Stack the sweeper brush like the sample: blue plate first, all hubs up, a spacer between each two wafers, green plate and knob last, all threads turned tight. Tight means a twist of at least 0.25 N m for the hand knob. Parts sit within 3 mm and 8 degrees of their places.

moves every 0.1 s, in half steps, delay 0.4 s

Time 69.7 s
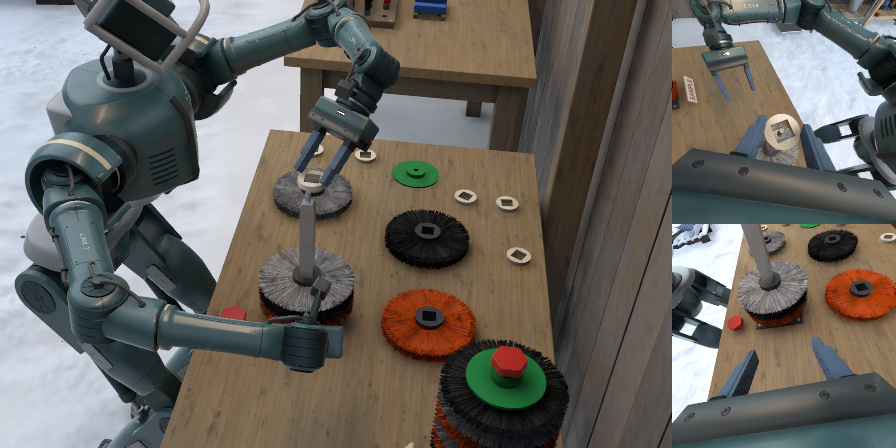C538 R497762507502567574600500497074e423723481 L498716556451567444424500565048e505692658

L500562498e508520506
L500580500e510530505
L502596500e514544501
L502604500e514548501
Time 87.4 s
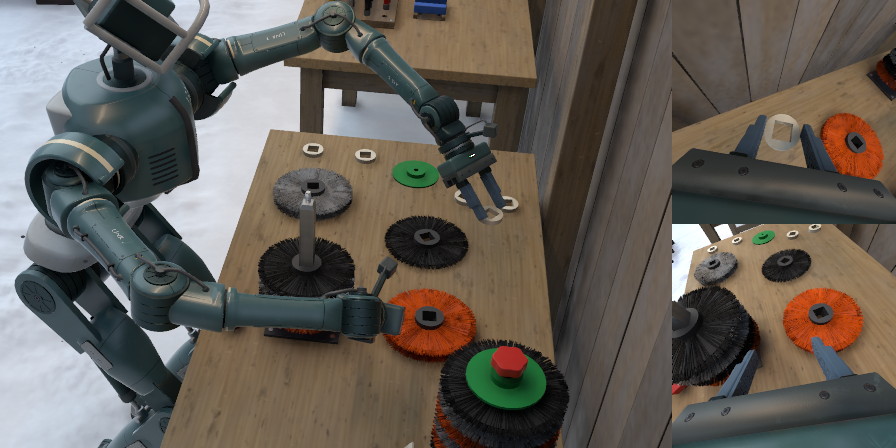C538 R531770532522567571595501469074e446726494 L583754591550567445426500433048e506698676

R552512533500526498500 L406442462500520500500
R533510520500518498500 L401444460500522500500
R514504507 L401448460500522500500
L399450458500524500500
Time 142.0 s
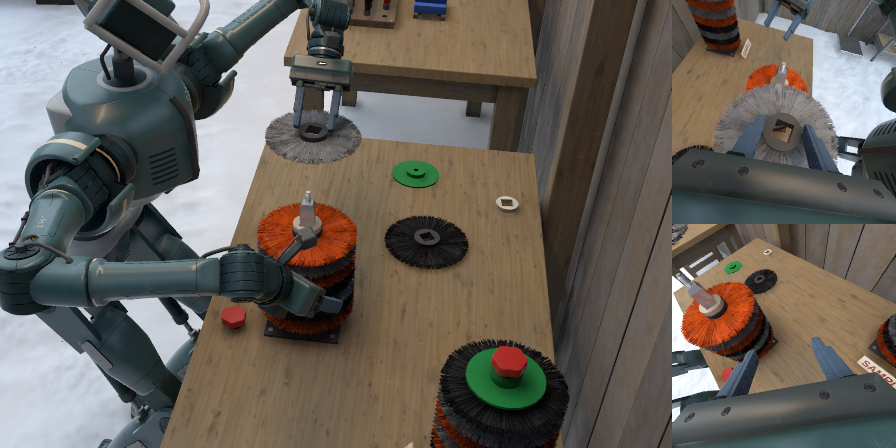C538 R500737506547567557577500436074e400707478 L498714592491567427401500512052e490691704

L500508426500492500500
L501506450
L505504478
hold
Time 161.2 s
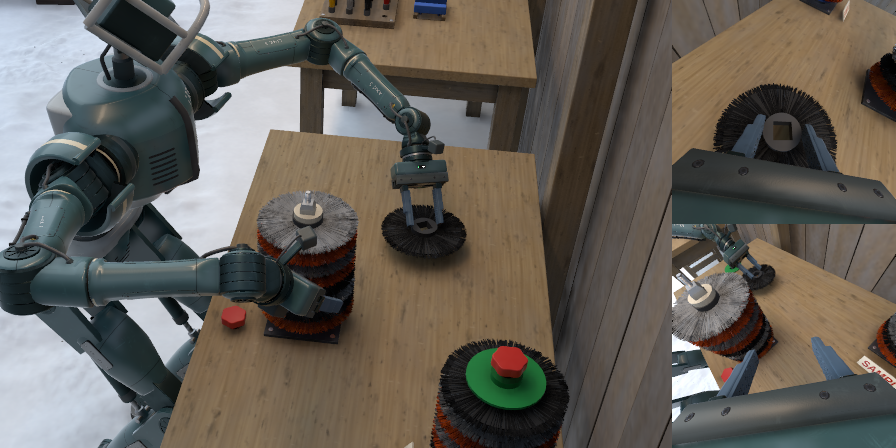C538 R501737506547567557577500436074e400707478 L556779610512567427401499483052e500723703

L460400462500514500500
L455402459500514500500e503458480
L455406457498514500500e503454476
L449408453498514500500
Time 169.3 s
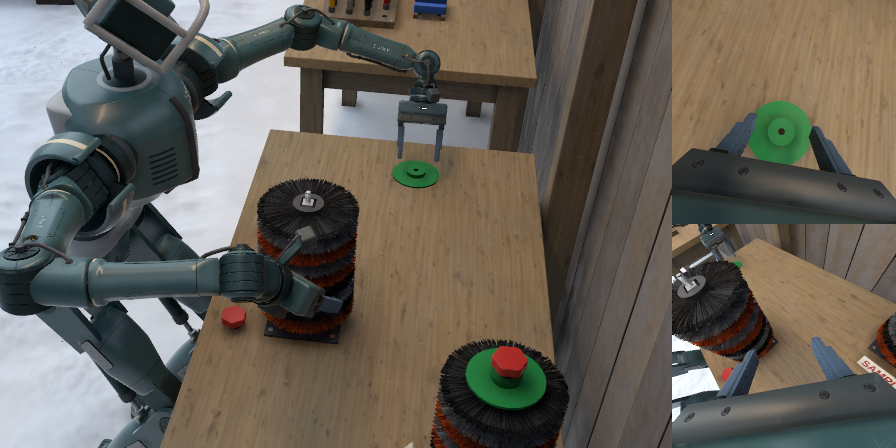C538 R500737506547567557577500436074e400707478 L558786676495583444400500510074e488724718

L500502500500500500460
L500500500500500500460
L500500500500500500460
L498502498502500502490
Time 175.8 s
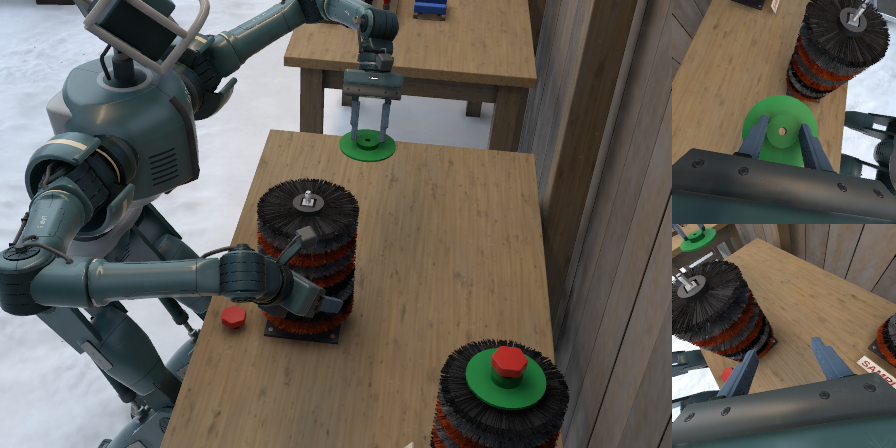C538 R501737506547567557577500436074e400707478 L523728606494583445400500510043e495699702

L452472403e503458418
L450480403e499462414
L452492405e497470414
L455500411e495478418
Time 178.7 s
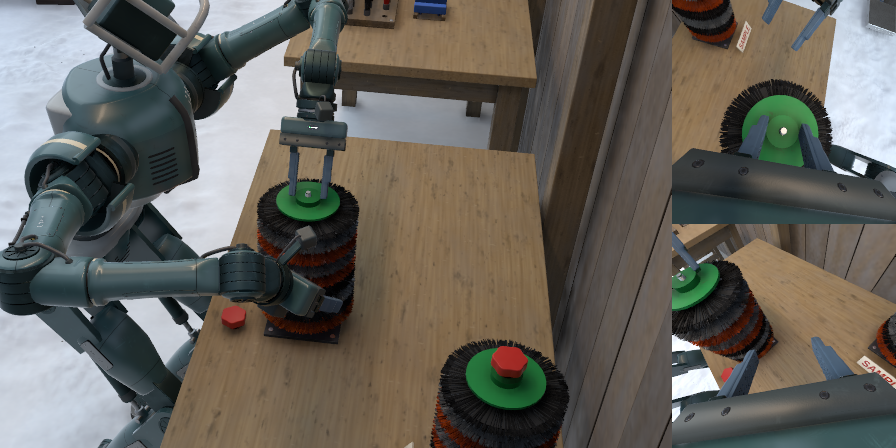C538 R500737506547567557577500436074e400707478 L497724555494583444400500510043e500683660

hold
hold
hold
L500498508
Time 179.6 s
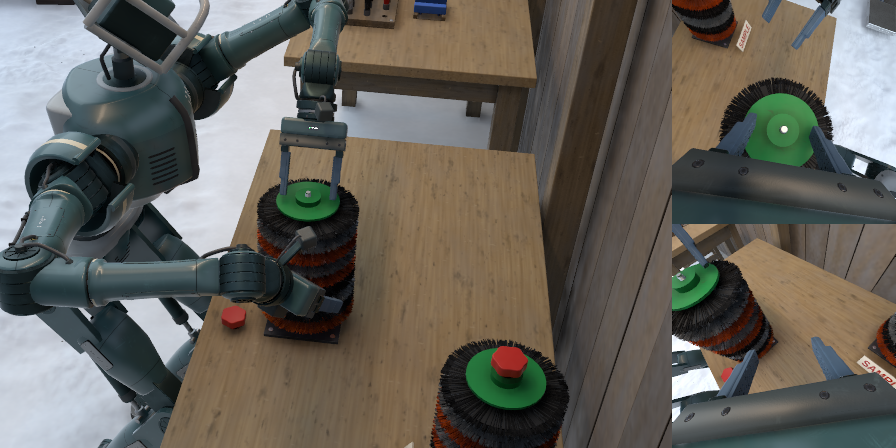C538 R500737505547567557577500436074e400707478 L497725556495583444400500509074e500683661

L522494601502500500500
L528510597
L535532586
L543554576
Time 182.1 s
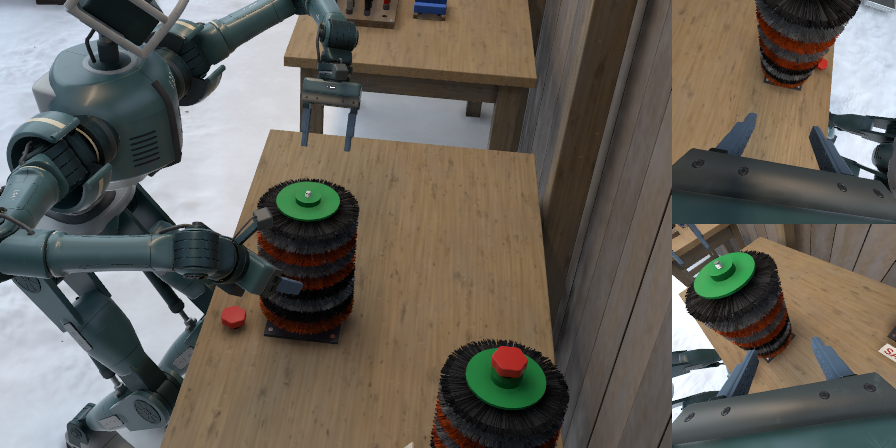C538 R483737518551567554573500431074e383707494 L503738615491583445401500516074e490701716

hold
hold
hold
hold
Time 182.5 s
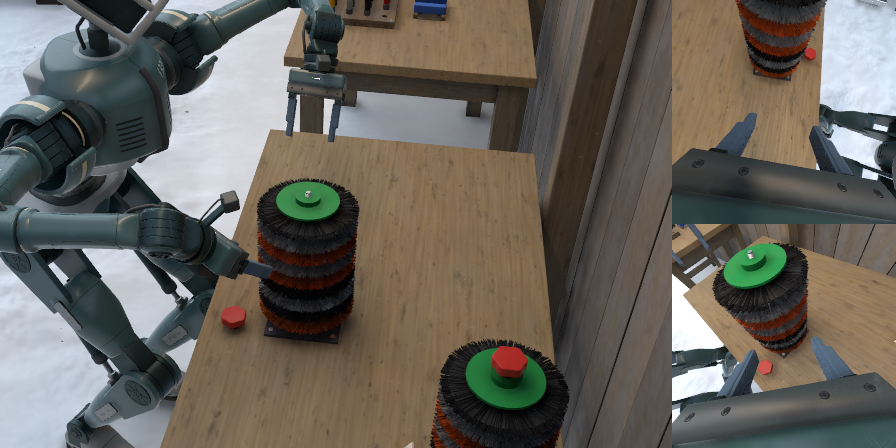C538 R473737525553567552570500429074e370707507 L496738622489583445402500519074e486701724

hold
R498512506498504502491
R495528514494510504500
R487552525491520511500
R482574535489526515500
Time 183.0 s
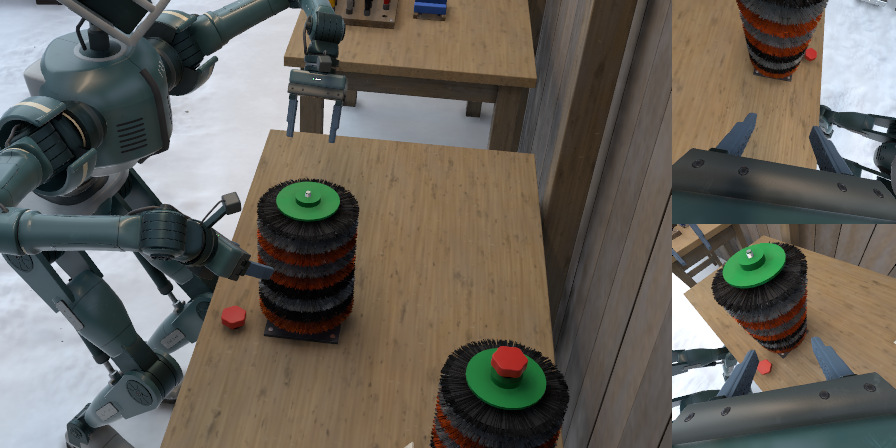C538 R473737524552567553571500429074e371707507 L497738621489583445402500519074e486701724

R481586543489526515500
R479590545489526515500e492514498
R477590547491524515500e498522496
R477592549493520512500e508522496
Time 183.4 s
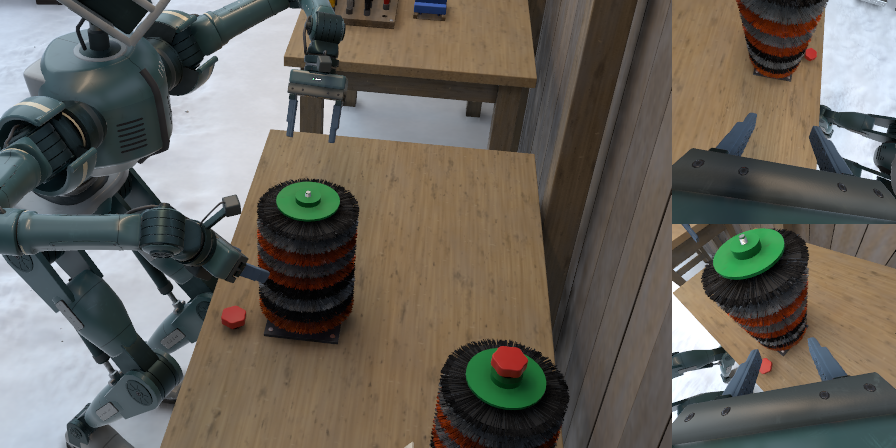C538 R472743527553571546565500424065e368707507 L497738621489583445402500519074e486701724

R479592549494514508500e514524495
R481590549496510506500
R484568537498506504500
R489546525
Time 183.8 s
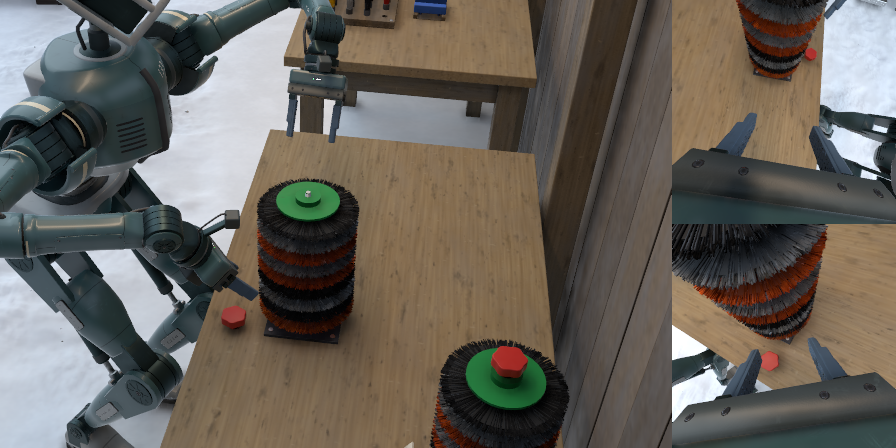C538 R468761537552580530550500413065e366711506 L497738621489583445402500519074e486701724

R495522512
hold
hold
hold
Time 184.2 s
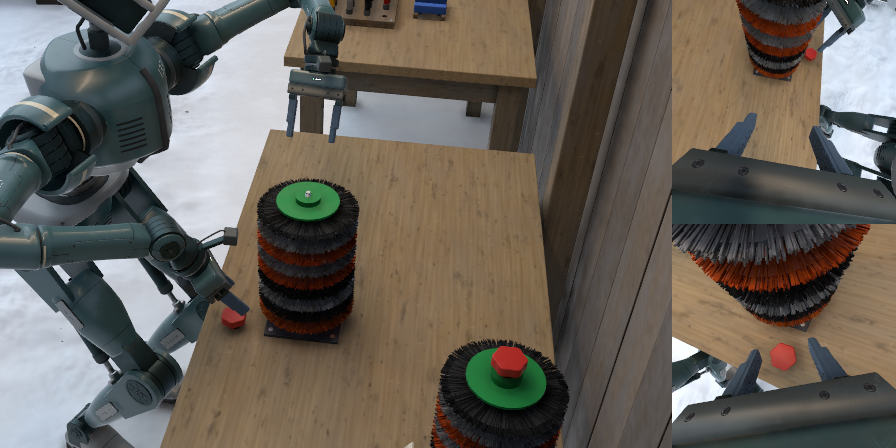C538 R464780547551583524543500410065e370715505 L497738621489583445402500519074e486701724

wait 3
R502500498
hold
R500500498
hold
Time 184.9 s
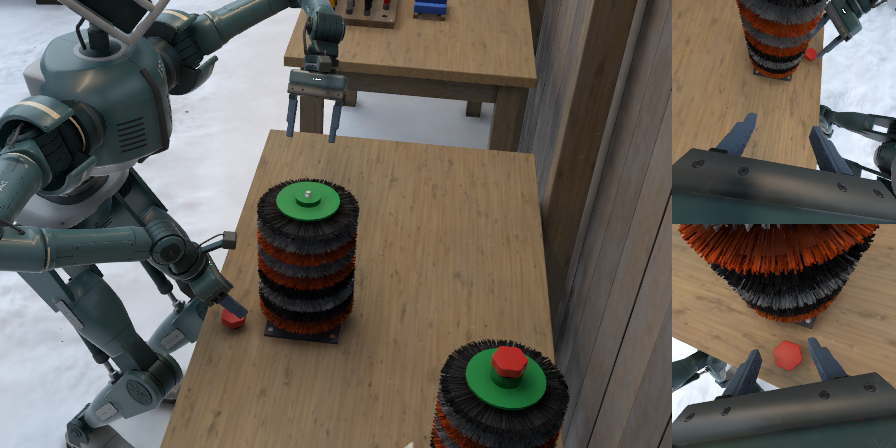C538 R463782548550583524543500410065e370715505 L497738621489583445402500519074e486701724

hold
R500512500500502500500
R500524500
R498538500
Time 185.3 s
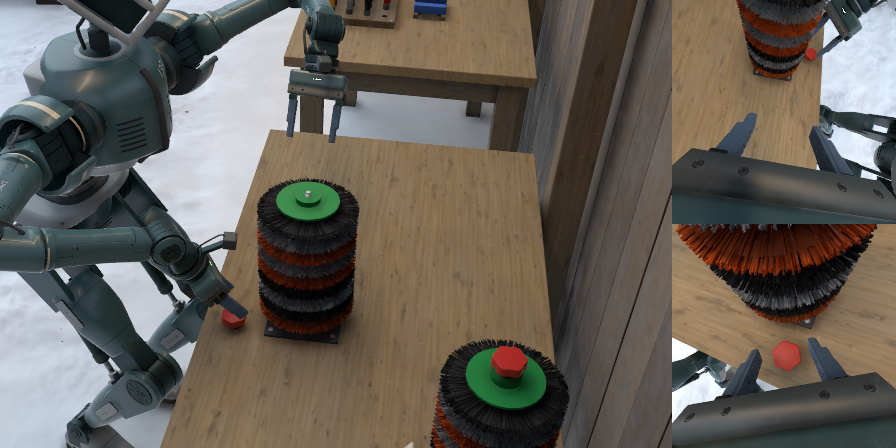C538 R463782548551583524543500410065e370715505 L497738621489583445402500519074e486701724

R498546500e506526498
R500540500
R500528500500500500460
R500512500500500500460
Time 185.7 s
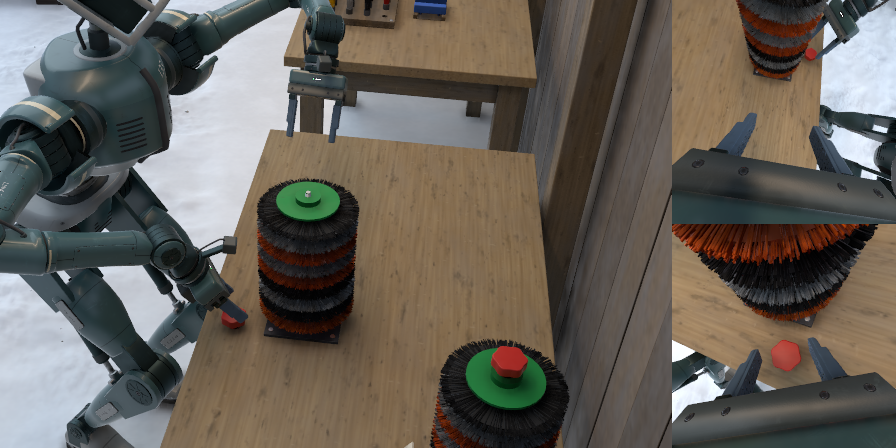C538 R463785548551583523542500409065e371716505 L497738621489583445402500519074e486701724

R500506500500500500460
R500502498500500500460
R500502500500500500460
R500502500500502500490
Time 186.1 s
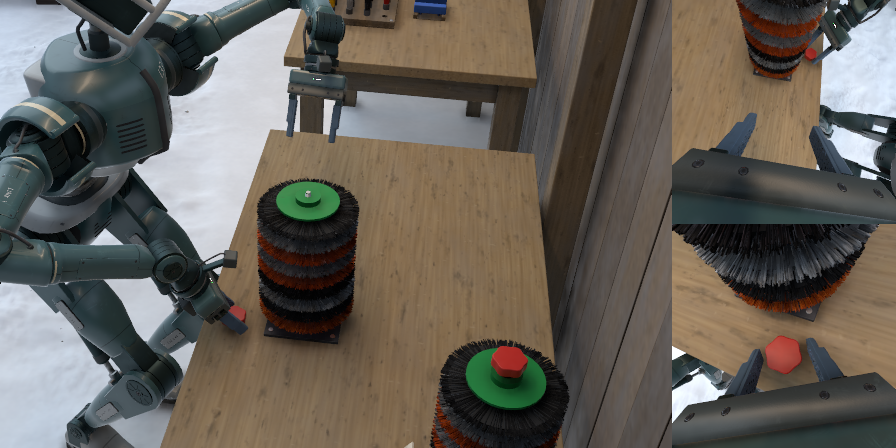C538 R463792548551583523542500409057e372720505 L497738621489583445402500519074e486702724

R500502500500500500490
R500502500500500502490
hold
hold
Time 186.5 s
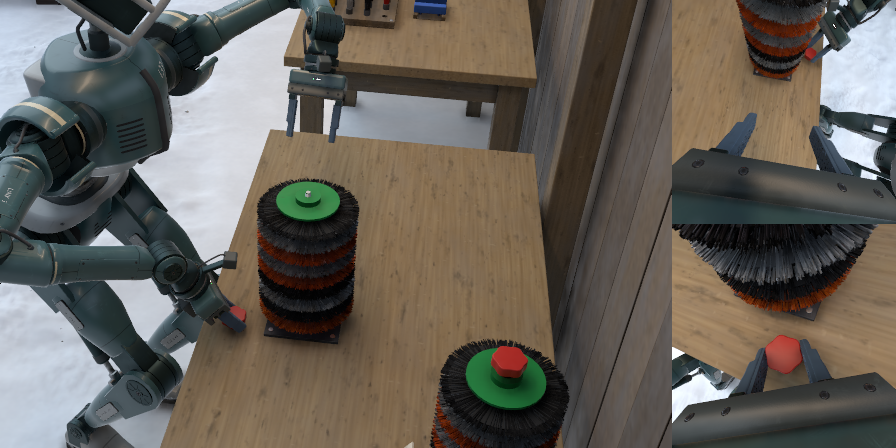C538 R463792548551583523542499409044e372720505 L497738621489583445402500519074e486701724

hold
R500486500500498500500
R498468500500494500500
R500436500500490500500
R498412498500486500500
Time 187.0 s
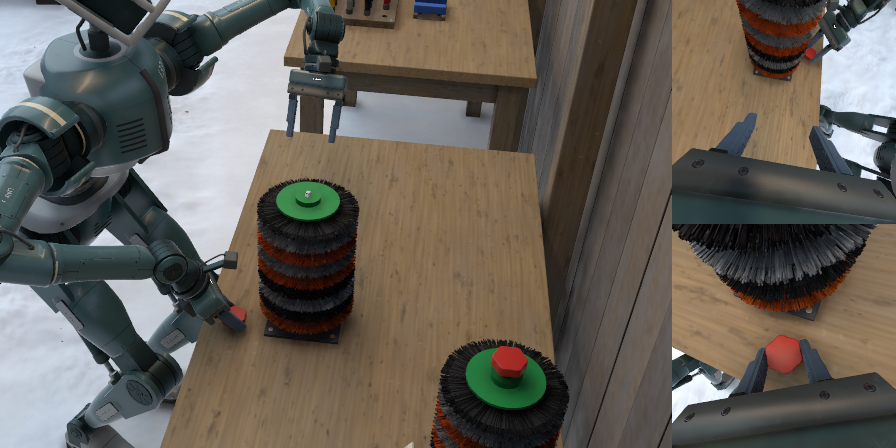C538 R463792548551583523542500409044e372720505 L497738621489583445402500519074e486702724

R496398498500482500500
R494392496500480500500
R496392494500480500500
R496394492502482500500
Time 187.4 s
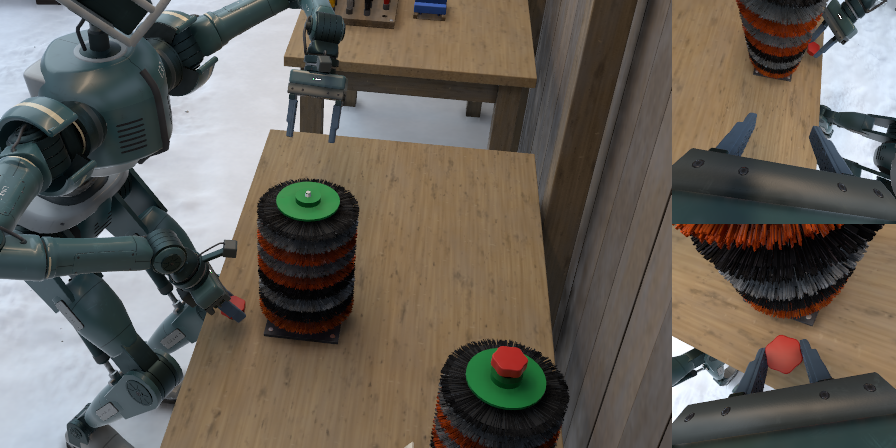C538 R463783548549583526546500411044e370718505 L497738621489583445402500519074e486702724

R495394490502480500500
R497392488500480500500e508468504
R501394488500480500500e518462505
R509394487500478500500
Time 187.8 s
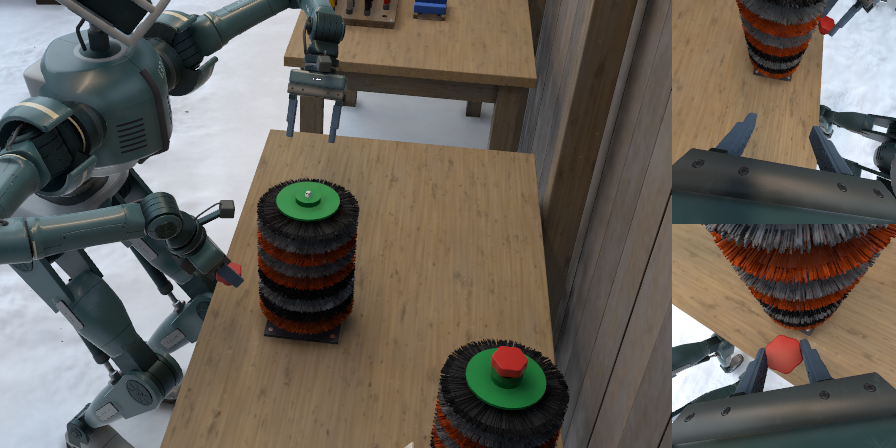C538 R462761547545583532558500419044e366715506 L497738621489583445402500519074e486702724

R523400487500478500500
R539406490500480500500
R560424498500482500500
R581442507500486500500
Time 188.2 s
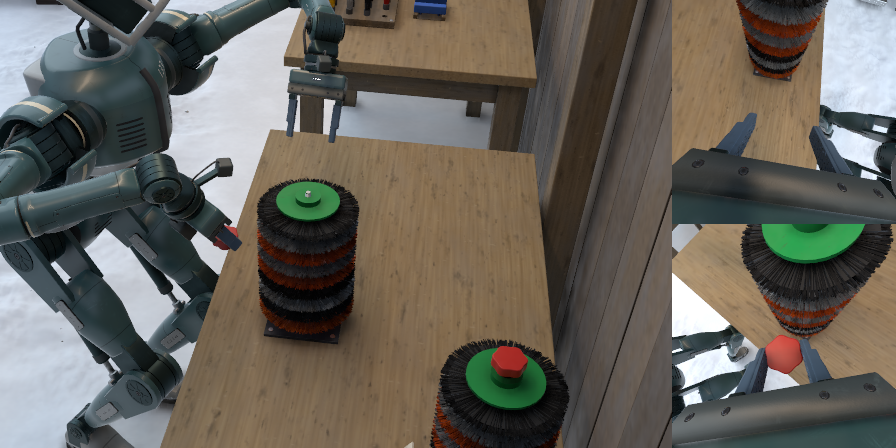C538 R461738544540583539569500428044e367709507 L497738621489583445402500519074e486701724

R593464515500490500500e592462531
R593480519500494498500e588468535
R573492514
R547498509500500498500
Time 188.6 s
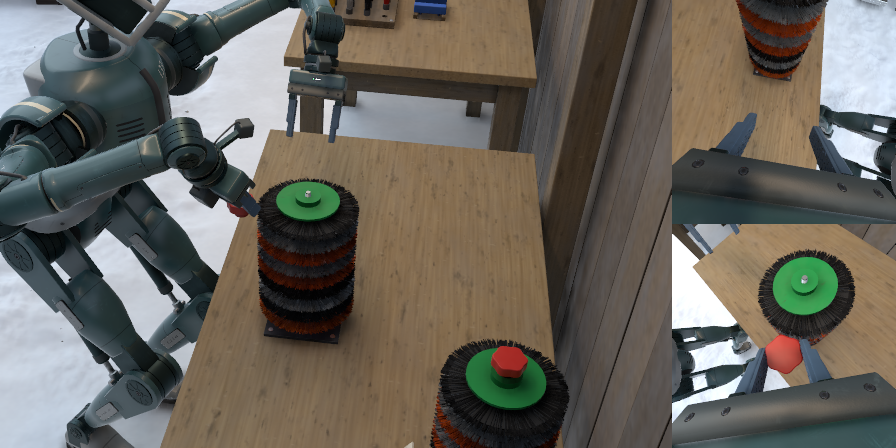C538 R474719543533583545580501440044e386698510 L497738621489583445402500519074e486701724

R522500505
hold
hold
hold
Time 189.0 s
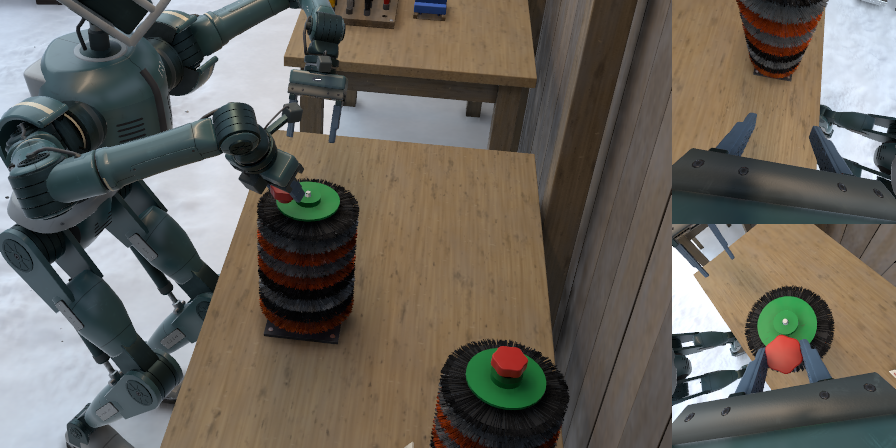C538 R488716546532583546582501442044e399694515 L497738621489583445402500519074e486701724

hold
R506502508
R513504517
R520508529
R524508535
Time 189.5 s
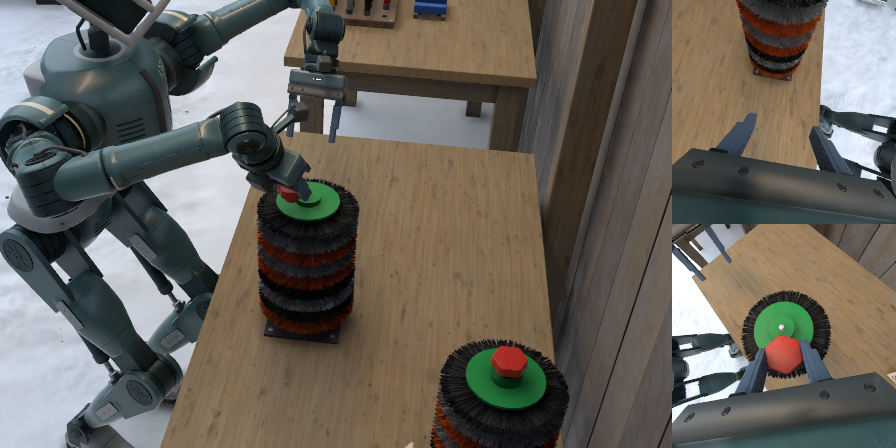C538 R490716546532583546582500442044e401694516 L497738621489583445402500519074e486701724

R524510535
R520510531
R513512519
R504512508
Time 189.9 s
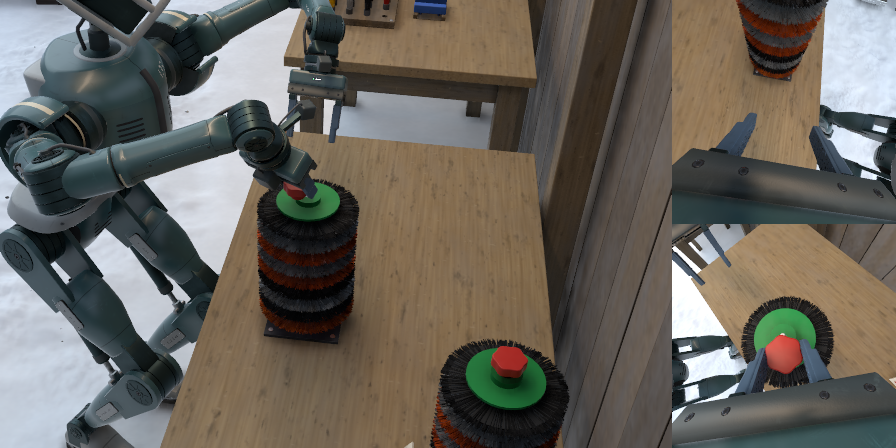C538 R493717551532583546582500442044e403694517 L497738621489583445402500519074e486701724

R500510500
R500506498
R500508498
hold
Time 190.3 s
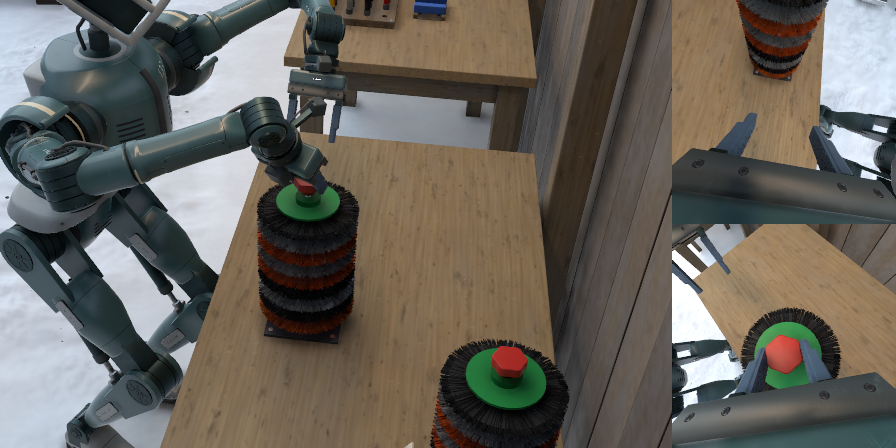C538 R497720556532583546582500442044e407694519 L497738621489583445402500519074e486701724

hold
R502508498500524502500
R502508496498548502500
R502508496498560502500e462470496
R502508496500562502500e466466502
R502510496500562502500e475464510
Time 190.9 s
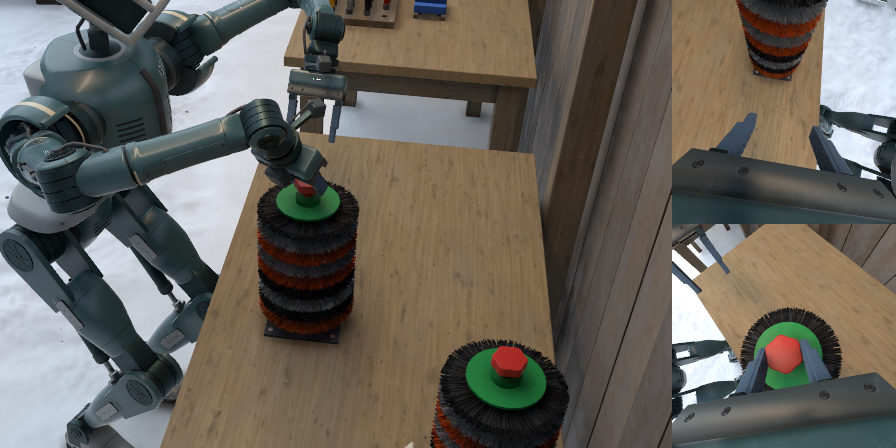C538 R497720556533582546581500441044e407694519 L497738621489583445402500519074e486701724

R502510496500562502500
R500510494500560504500
R500510494500560504500
R500510494500562504500
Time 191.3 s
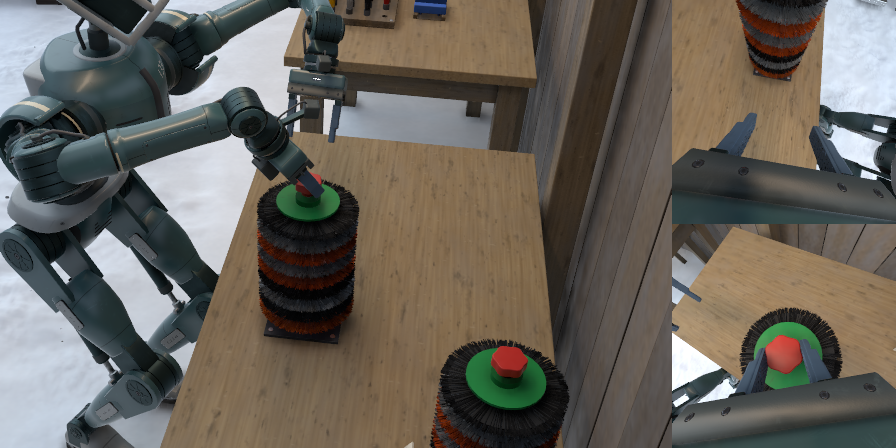C538 R497720556549582528550500413044e400689518 L496738621489583445402500519074e486701724

R500510494500562504500
R500510494500562504500
R498512494500562502500e521454553
R498512494500562502500
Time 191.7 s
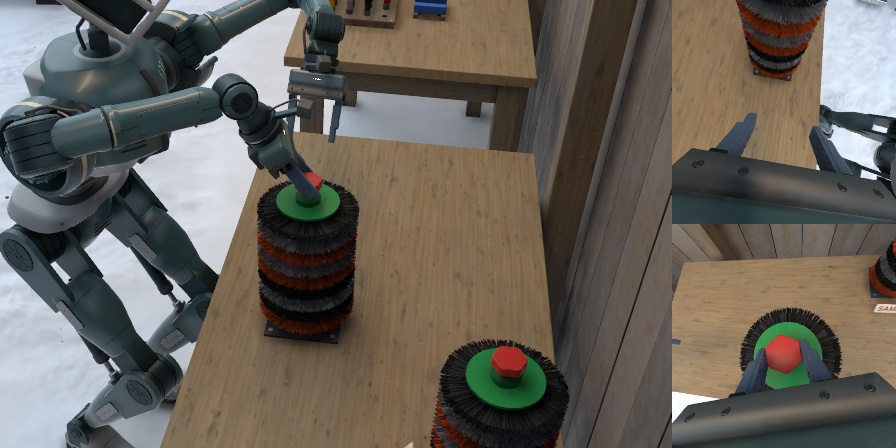C538 R497720555557582505509500400044e397681522 L497738621489583445402500519074e486701724

R498512494500562504500
R498512494500564504500
R498512494500558502500
R498512496500538502500
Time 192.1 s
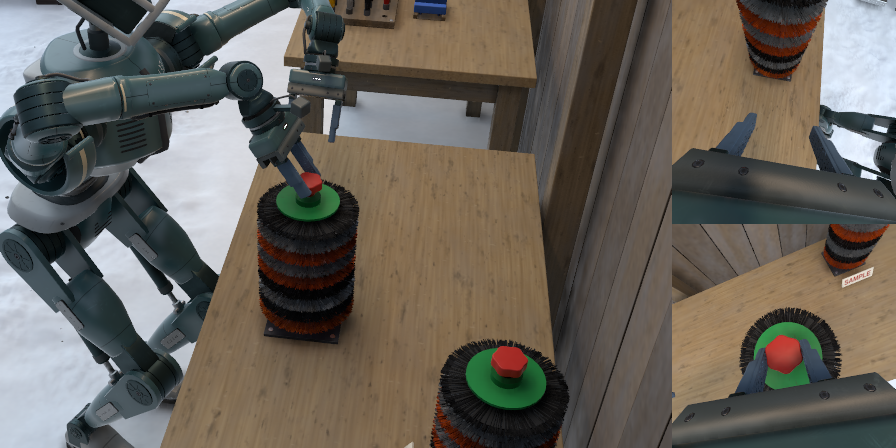C538 R497720555554582481466500406044e400671531 L497738621489583445402500519074e486701724

hold
hold
hold
R500508496500500502522
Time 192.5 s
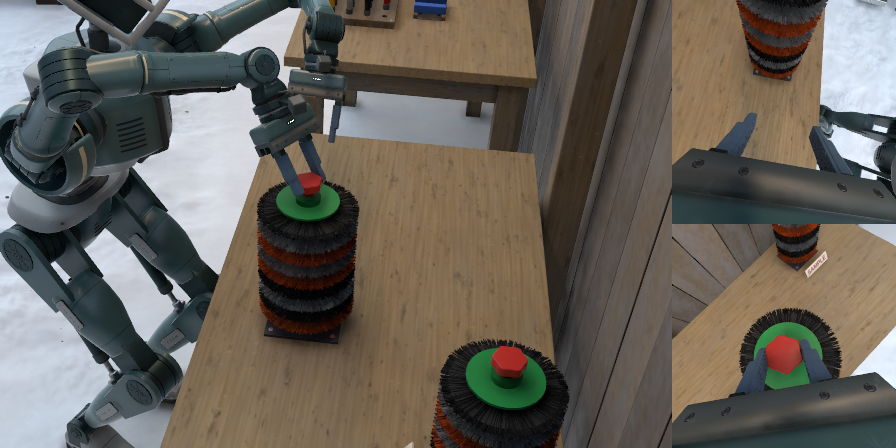C538 R497720554541582461431500427044e406665543 L497738621489583445402500519074e486701724

R500504496502496504500
R500504498507472510500
R500498502511448515500
R500500504513430519500
R500500504511422523500e499542452
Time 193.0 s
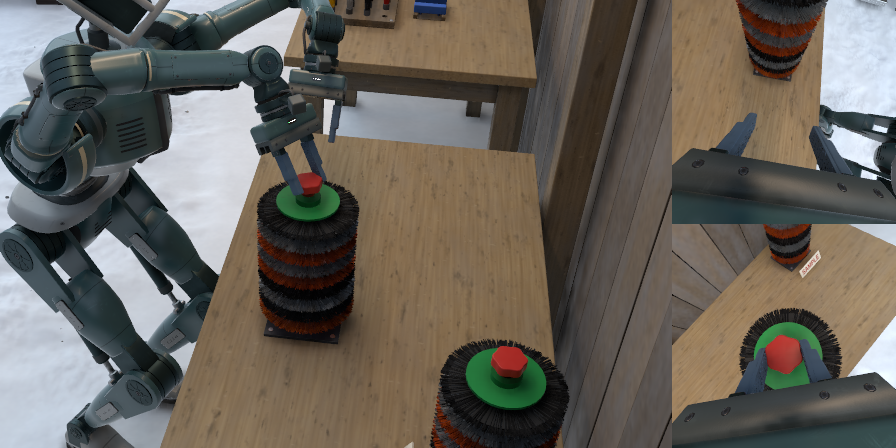C538 R497720554540582460429500429045e407665545 L497738621489583445402500519074e486701724

R500500504508416528500
R498500504504412530500
R498502504498404532500
R498502502492400533500
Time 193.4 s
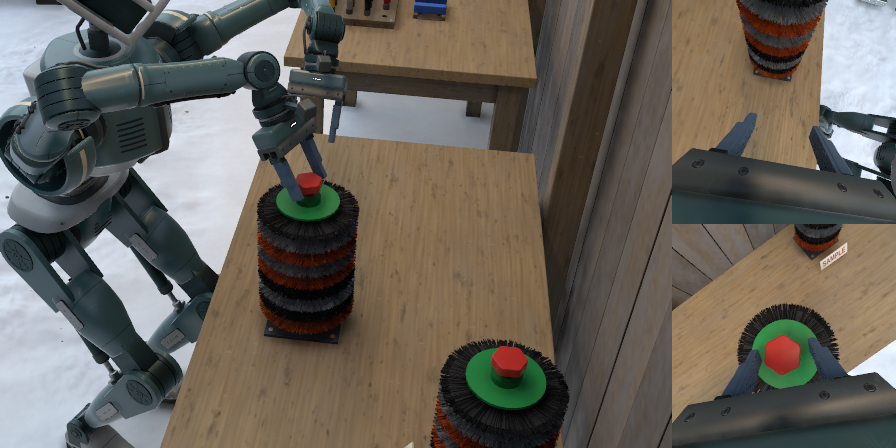C538 R497720554541589479455500411066e406670536 L497738621489583445402500519074e486701724

R496500502486396533500
R496500500482394529500e559512545
R498500500483394519500
R500500500486392509500
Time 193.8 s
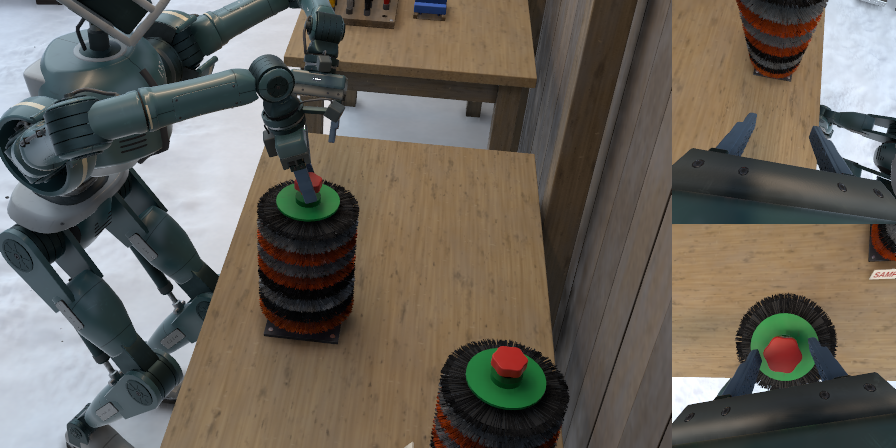C538 R496720555526596504516499401066e411679531 L497738621489583445402500519074e486701724

R500502498492394502500
R500500498496394500500
R500500500500394500500e504506498
R500500500500394500500
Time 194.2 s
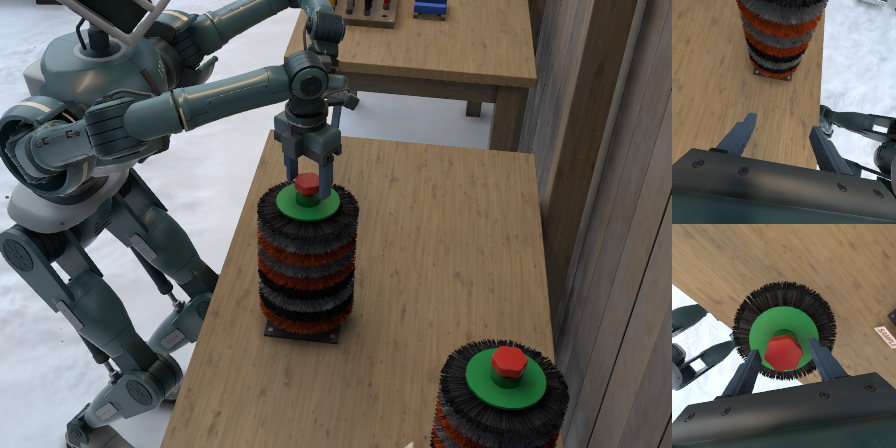C538 R496720555502600503580500440066e423683539 L497738621489583445402500519074e486701724

R500500500500392500500
R500500500500400500460
R500500498500436500460
R500500500500482500460
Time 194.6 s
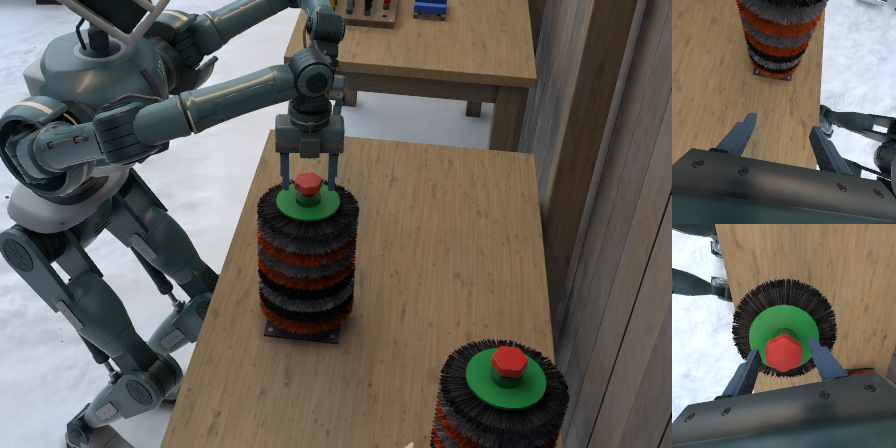C538 R496721555500600500599500512066e425685539 L497738621489583445402500519074e486701724

R500500500500540500460
R500500500500588500460
R500500500500612500490e492486506
R500500500500616500490
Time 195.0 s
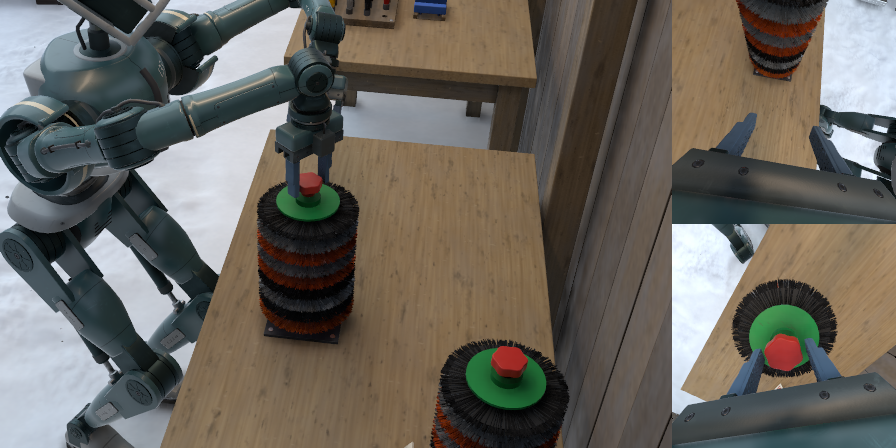C538 R496720555500600500572500570053e426687538 L497738621489583445402500519074e486701724

R500502500500616500490
R500502500500616500500
R502502500498616500500
R502502500498616500500e495482510
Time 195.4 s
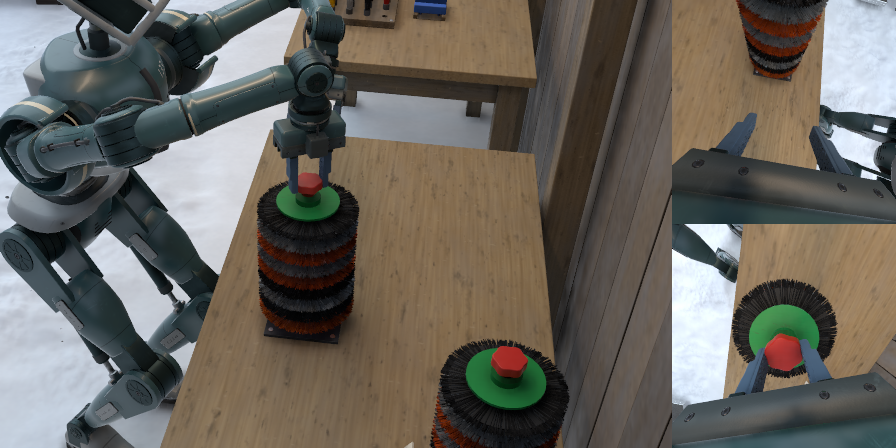C538 R496720555500600500596500527044e425685539 L497738621489583445402500519074e486701724

R502502500500614500500
R502502500500616500500
R502502500500616500500
R502502500500616500500
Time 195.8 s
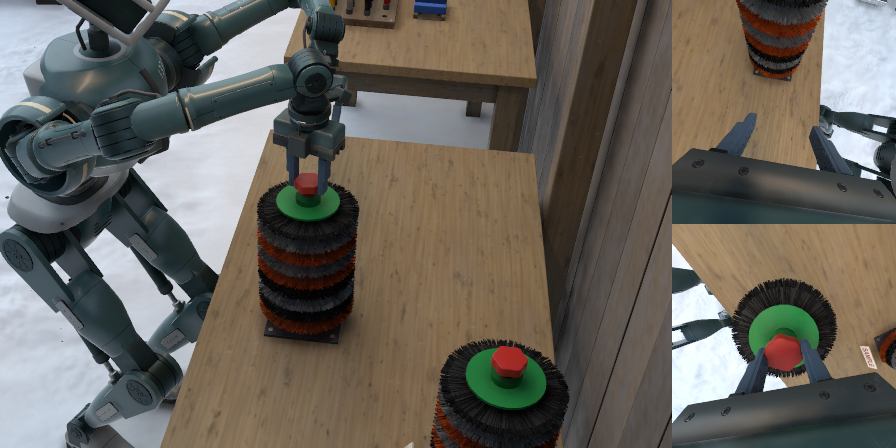C538 R496720555500600500585500447044e424683540 L497738621489583445402500519074e486701724

R502502498500614500500e495484512
R502502498500614500500
R502502498500616500500
R502502498500616500500
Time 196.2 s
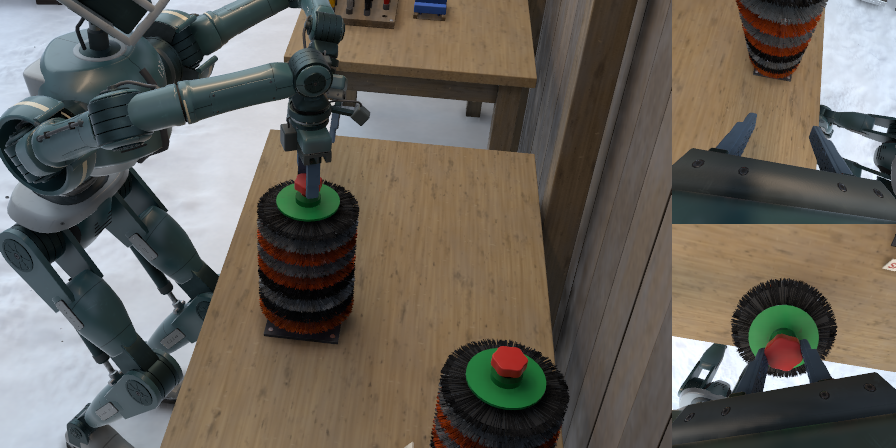C538 R495721555500600500507500400044e423679542 L497738621489583445402500519074e486701724

R502502498500616502500
R502502498500616502500e497482520
R502502498498616500500e499490510
R502502498498618500500
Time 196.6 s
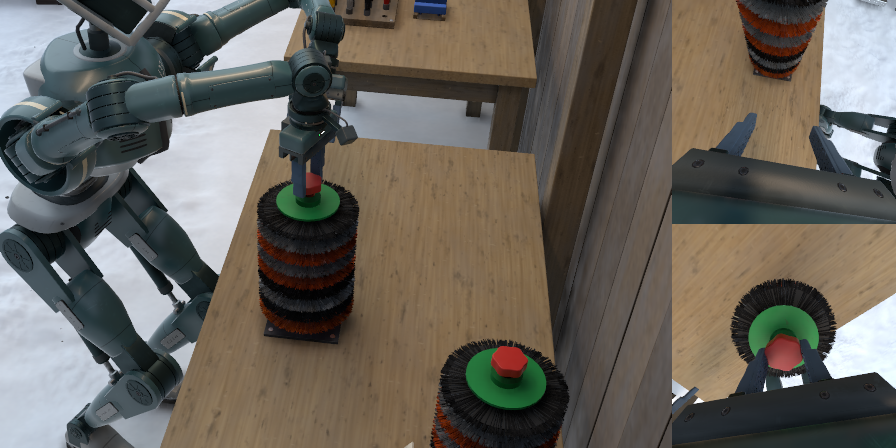C538 R496721555500600500440500420044e422677544 L497738621489583445402500519074e486701724

R502502496500616502500e502502500
R500502496498614502500
R500502496500616502500
R500502498500608502500
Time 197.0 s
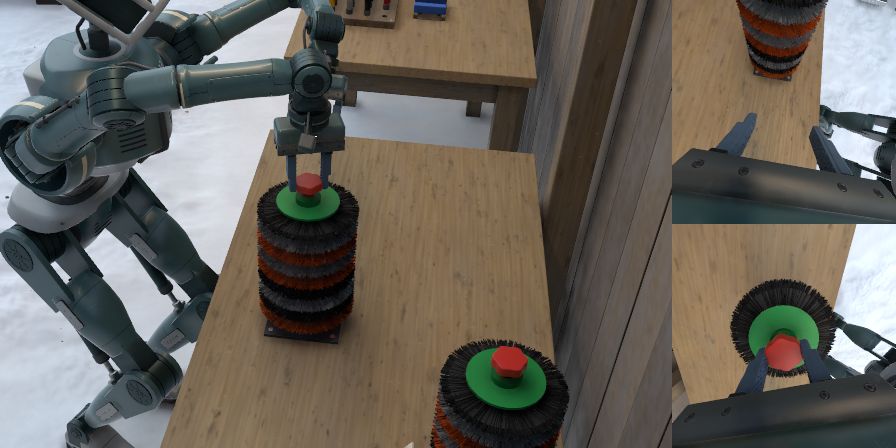C538 R496721555500600500400500491044e422674547 L497738621489583445402500519074e486701724

R500502498500570502500
R500502498500528502500
hold
hold
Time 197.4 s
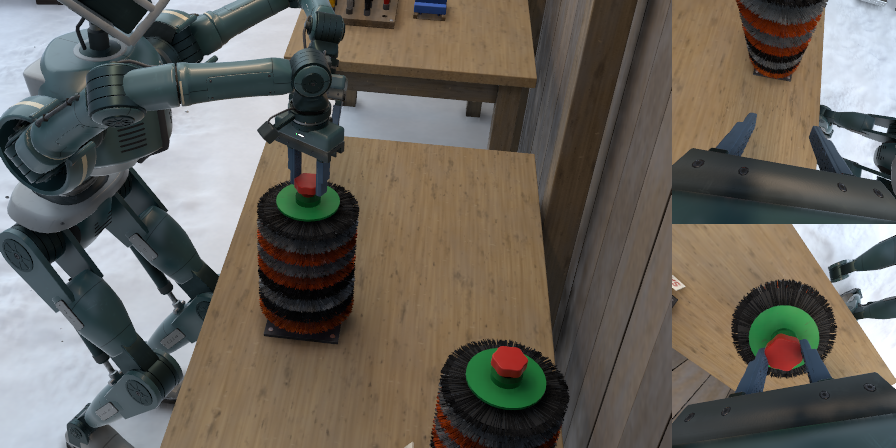C538 R496721555501600500426500567044e421673548 L497738621489583445402500519074e486701724

R500502498500500502516
R500502498500492502500
R500500498500454500500
R500498500500412500500
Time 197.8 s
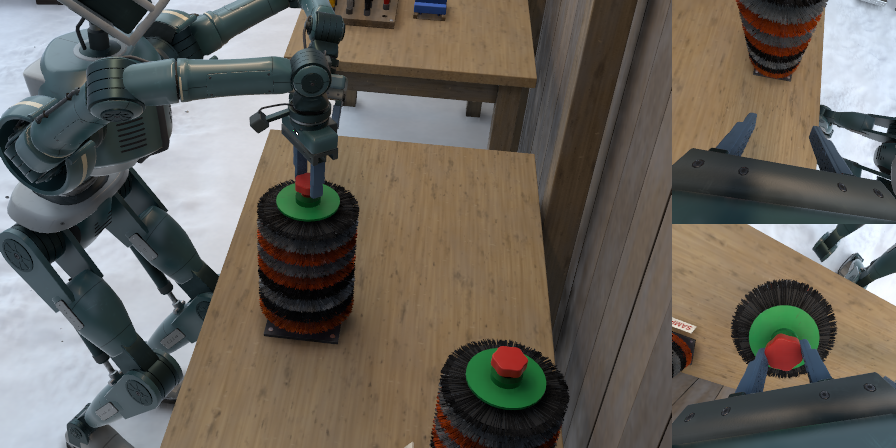C538 R496721555501600500450500587044e421672549 L497738621489583445402500519074e486701724

R500500500500392500500
R500502500500388500500
R500500500500388500500
R500500502500388500500
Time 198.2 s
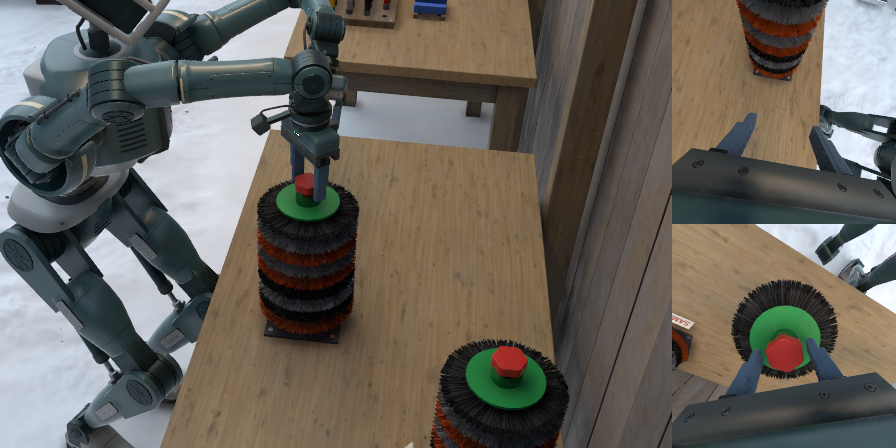C538 R496721555500600500440500580060e421672549 L497738621489583445402500519074e486701724

R500500500500390500500
R500500500500390500500
R500500500500388500500
R500500500500388500500e504510494
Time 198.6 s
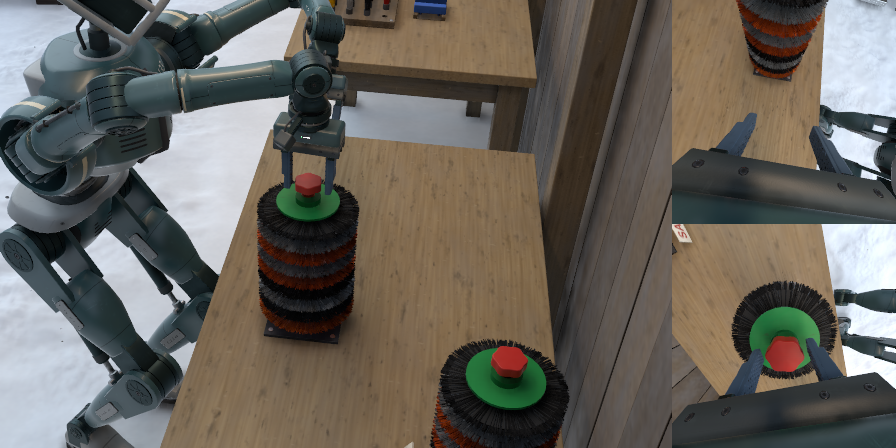C538 R496721555500600500401500513060e422676545 L497738621489583445402500519074e486701724

R500500500500388500500
R500500500500388500500
R500500500500388500500
R500500500500388500500
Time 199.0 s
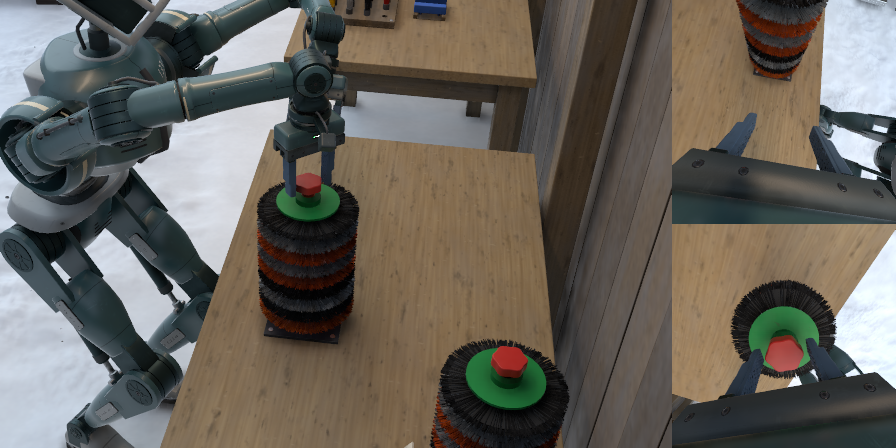C538 R496721555500600500421500438060e423679542 L497738621489583445402500519074e486701724

R500500500500388500500
R500500500500390500500e504508496
R500500500500390500500
R500500500500388500500
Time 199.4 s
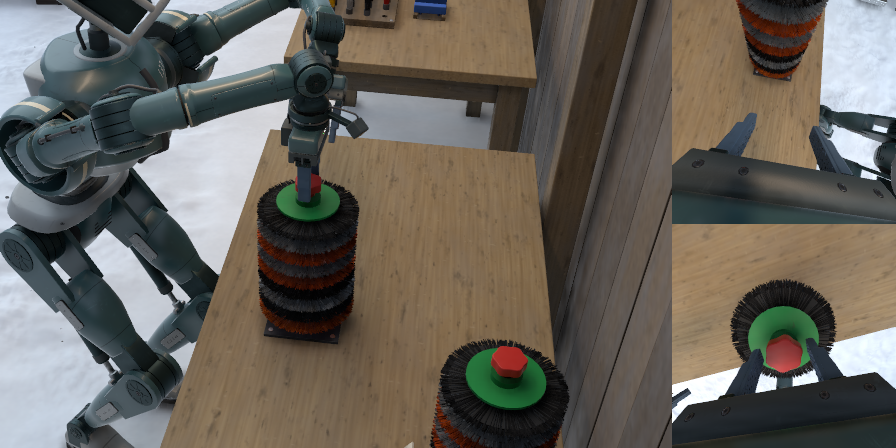C538 R496721555500600500490500400060e424682541 L497738621489583445402500519074e486701724

R500502500500388502500
R500500500500390500500
R500500500500388500500
R500500500502388500500e502506498
